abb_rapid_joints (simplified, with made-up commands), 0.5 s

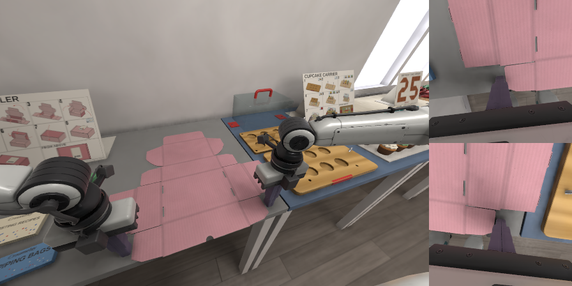R joints 116 65 -122 128 94 -77 60, 348 -269 12, 0 0 -100, 1 -100 0, 0. L joints 114 39 -118 127 -82 70 -97, 342 150 12, 0 1 -100, 2 -100 -1, 0. Torso joints 296. Base. Camera 153 -25 439, 77 -24 -60, -29 -96 0
T_ROB_R: MoveAbsJ [116.1,64.5,-121.6,128.5,94.0,-77.4,60.0], v10, fine, tool0;
T_ROB_R: g_MoveTo 0.0;
T_ROB_L: MoveAbsJ [113.8,39.5,-117.9,127.2,-82.2,70.1,-97.2], v10, fine, tool0;
T_ROB_L: g_MoveTo 0.0;
Set_torso [295.5];
Set_base [0.0,0.0,0.0];

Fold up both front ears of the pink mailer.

T_ROB_R: MoveAbsJ [115.6,62.5,-120.8,128.6,94.7,-76.8,61.7], v20, fine, tool0;
T_ROB_R: g_MoveTo 5.0;
T_ROB_L: MoveAbsJ [113.4,37.3,-116.9,126.4,-81.6,69.8,-95.9], v20, fine, tool0;
